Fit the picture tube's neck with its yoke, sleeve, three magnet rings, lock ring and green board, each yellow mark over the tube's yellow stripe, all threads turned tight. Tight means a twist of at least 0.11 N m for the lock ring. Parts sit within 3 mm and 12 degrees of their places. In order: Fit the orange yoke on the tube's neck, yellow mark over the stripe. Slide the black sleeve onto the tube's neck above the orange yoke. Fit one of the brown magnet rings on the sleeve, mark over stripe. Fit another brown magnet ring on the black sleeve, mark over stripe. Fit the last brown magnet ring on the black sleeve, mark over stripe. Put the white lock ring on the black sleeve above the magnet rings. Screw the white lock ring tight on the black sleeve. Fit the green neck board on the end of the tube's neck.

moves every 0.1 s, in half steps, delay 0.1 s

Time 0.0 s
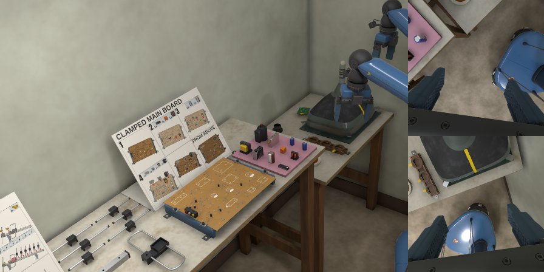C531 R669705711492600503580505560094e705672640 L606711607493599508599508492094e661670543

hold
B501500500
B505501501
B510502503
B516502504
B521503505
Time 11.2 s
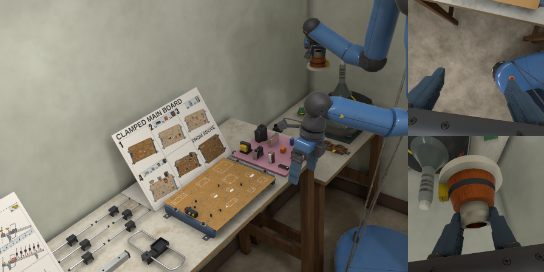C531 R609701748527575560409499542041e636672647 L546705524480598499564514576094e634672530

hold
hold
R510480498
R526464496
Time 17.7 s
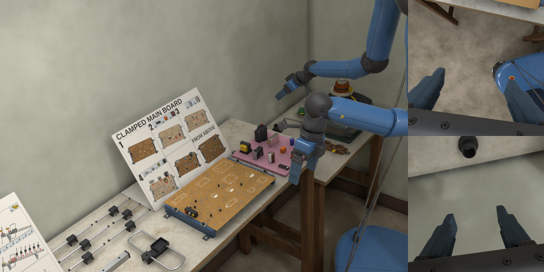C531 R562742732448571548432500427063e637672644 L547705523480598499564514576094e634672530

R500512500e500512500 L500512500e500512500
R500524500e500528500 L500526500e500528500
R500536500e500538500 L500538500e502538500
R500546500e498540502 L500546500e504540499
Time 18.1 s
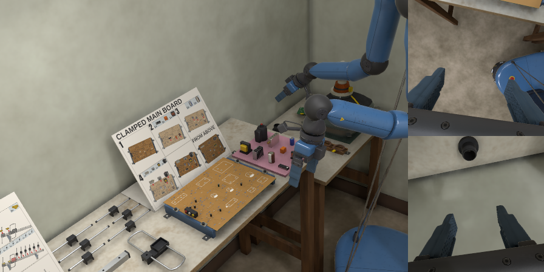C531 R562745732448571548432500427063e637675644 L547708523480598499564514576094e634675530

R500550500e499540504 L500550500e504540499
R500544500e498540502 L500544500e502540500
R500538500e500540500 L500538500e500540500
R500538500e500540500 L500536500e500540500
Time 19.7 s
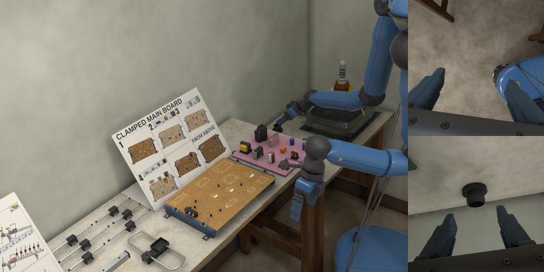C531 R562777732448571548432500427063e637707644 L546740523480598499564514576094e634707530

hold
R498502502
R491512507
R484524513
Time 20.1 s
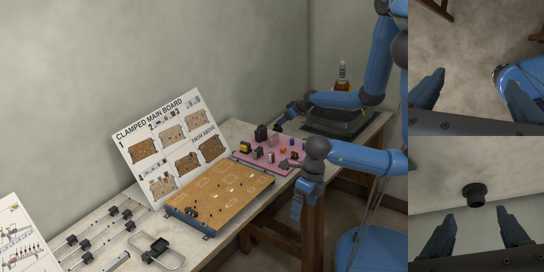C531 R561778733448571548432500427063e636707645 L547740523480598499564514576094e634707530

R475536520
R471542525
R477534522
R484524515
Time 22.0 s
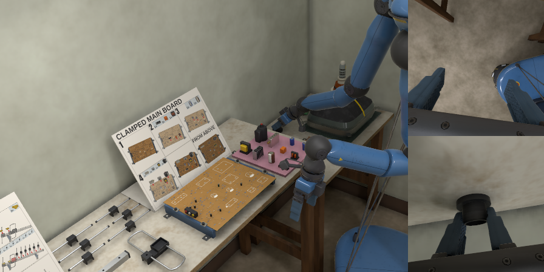C531 R554788739448571548432500426034e626703658 L547740523480598499564514576094e634707530

hold
R500480500
R504456501
R516430502
R529410504
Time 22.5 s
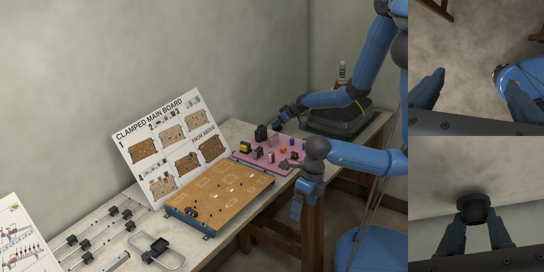C531 R555783739448571548432500426034e628704655 L547740523480598499564514576094e634707530

R542398508
R550394508
R556396510
R560400511
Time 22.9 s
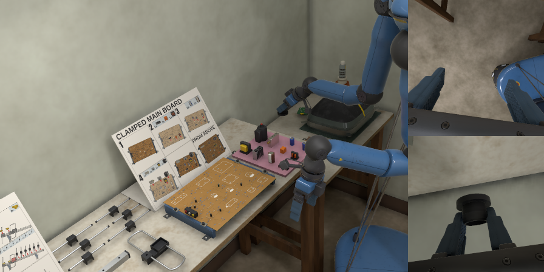C531 R565759740448571548432500426034e638707645 L547740523480598499564514576094e634707530

R567402512
R571404511
R574408509
R576410508
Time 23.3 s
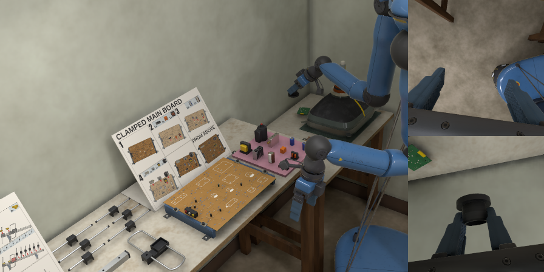C531 R578740742448571548432500426034e641708642 L547740523480598499564514576094e634707530

R580412508
R584414507
R588420507
R592424506
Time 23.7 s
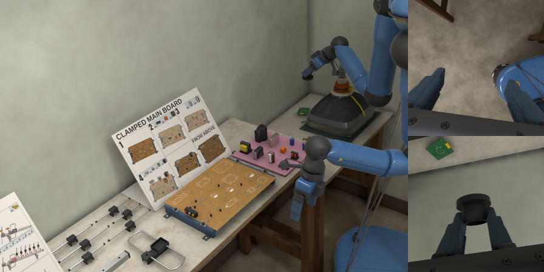C531 R595720743448571548432500426034e642708643 L547740523480598499564514576094e634707530

R598432507
R602442506
R602462506
R598482505
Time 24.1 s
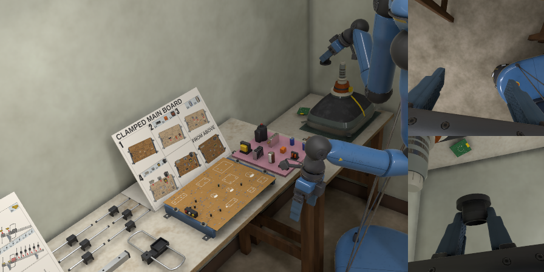C531 R617705744448570548432500426034e645707649 L547740523480598499564514576094e634707530

R576498504
R549506505
R525508502
hold
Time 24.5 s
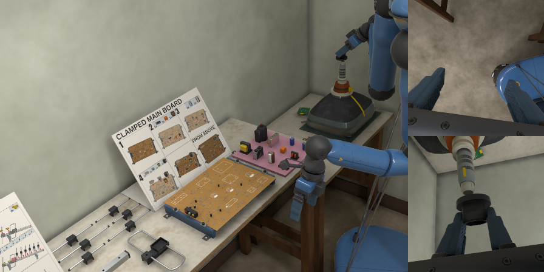C531 R634704745448571548432500426034e649706652 L547740523480598499564514576094e634707530

hold
hold
R500514500
R500530500
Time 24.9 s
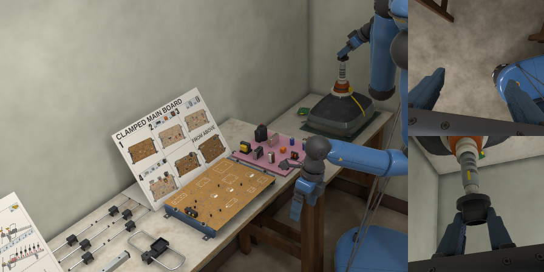C531 R634705745448571548432500426034e649706652 L547740523480598499564514576094e634707530

R500538500
R500540500
R500546500
R500554500
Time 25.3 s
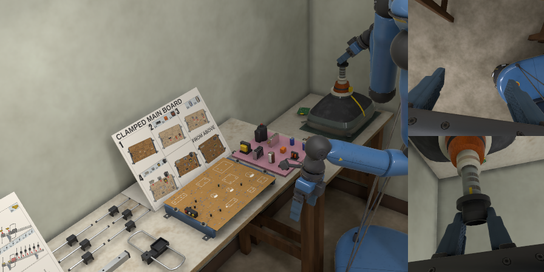C531 R634715745448571548432500426034e647707647 L547740523480598499564514576094e634707530

R502554500
R502550500
R500538500
R500526500
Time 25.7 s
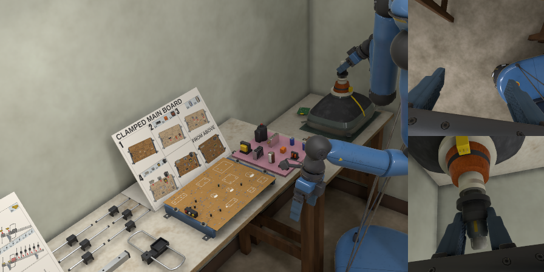C531 R634725745448571548432500426034e646708643 L547740523480598499564514576094e634707530

R500512500
hold
hold
R500502500500500500529
hold
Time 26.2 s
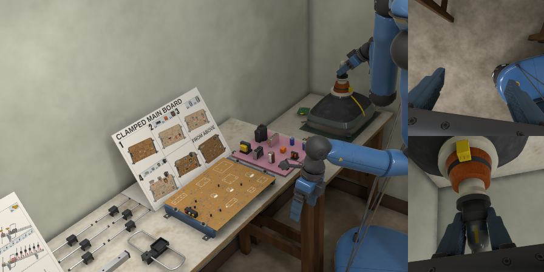C531 R634727745448570548432500426034e646708642 L547740523480598499564514576094e634707530

hold
R500500500
hold
hold
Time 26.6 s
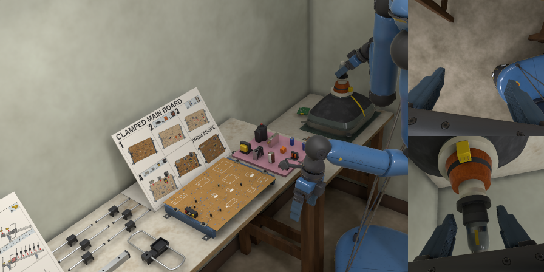C531 R634727745448570548432500426063e646708642 L547740523480598499564514576094e634707530

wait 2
R511486490500502500500
R521472477498504498500
R522464456491512491500
R515464439483522484500
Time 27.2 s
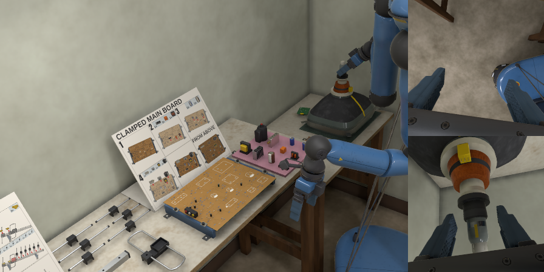C531 R636724743449571549431500427063e646708641 L547740523480598499564514576094e634707530

R486476433479530483500
R452492439479534485500
R425512449480538487500
R410528457480542489500
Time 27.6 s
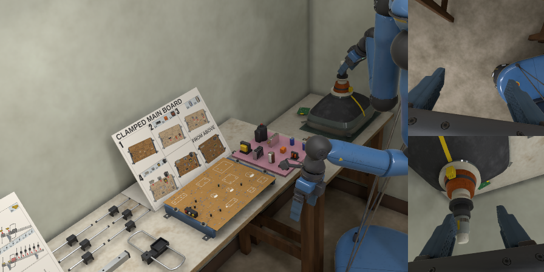C531 R633719729468583547417500444063e644708632 L547740523480598499563514576094e634707530

R403542464485542494500
R404552468491542497500
R408562466496540501500
R412570465500538502500
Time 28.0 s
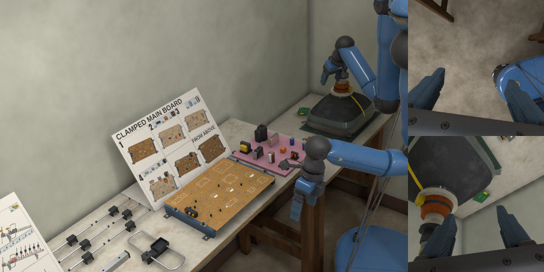C531 R613728721488589544404501473063e647708627 L547740523480598499564514576094e634707530

R423578459506536501500
R436586453510534502500
R457592444512530502500
R478594437514528502500
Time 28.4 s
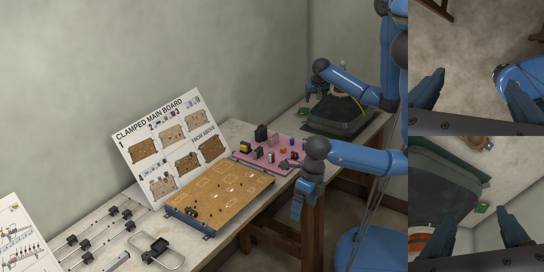C531 R595747710503586551400501504063e653707628 L547740523480598499564514576094e634707530

R501594431514526500500
R519588426514524500500
R533580428514520500500
R539568435512516498500
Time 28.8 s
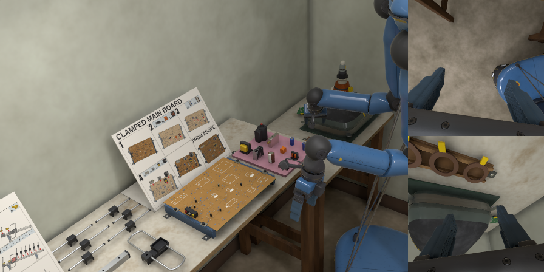C531 R596767695514579559403500522063e660706628 L547740523480598499564514576094e634707530

R535552452508512499500
R525534468504508499500
R514518484502504500500
hold
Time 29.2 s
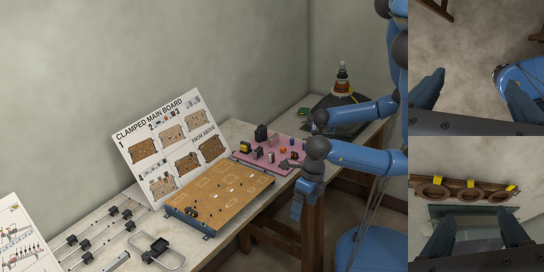C531 R603777685520575563405500530063e664706629 L547740523480598499564514576094e634707530

R500500498
hold
R500500500
R504510510
R505522517
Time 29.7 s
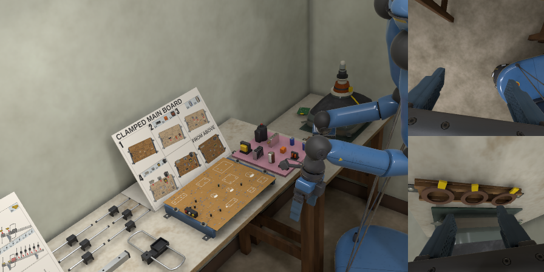C531 R603778685519575563405500530063e663706629 L547740523480598499564514576094e634707530

R508532525
R509536531
R508530527
R505522517
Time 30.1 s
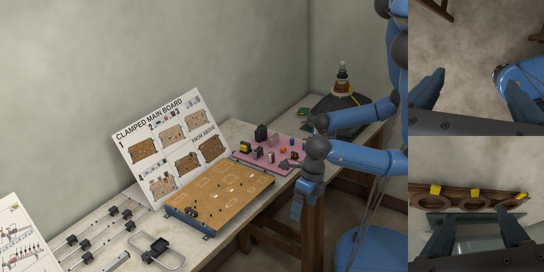C531 R604784690520575563405500530063e661706628 L547740523480598499564514576094e634707530

R504512510
R503504504
hold
R500500500
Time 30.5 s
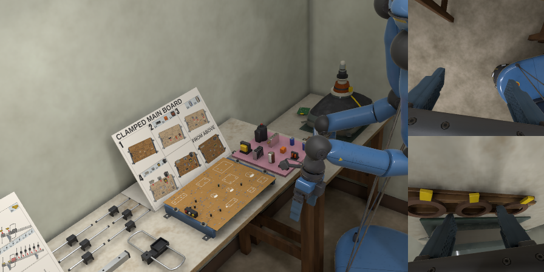C531 R605787693520575563405500530063e659707628 L547740523480598499564514576094e634707530

R500500500500500500482
hold
R500500502
hold
R500500500
hold
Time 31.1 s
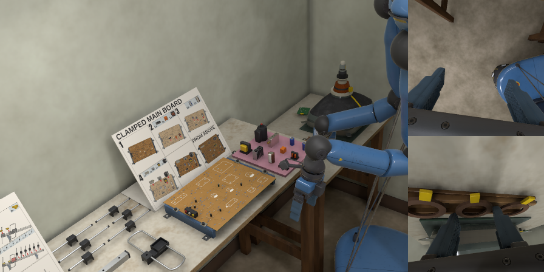C531 R605788693520575563405500530052e659707628 L547740523480598499564514576094e634707530

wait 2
R498484502500500500490
R495466509
R488450526
R478436544500498500500
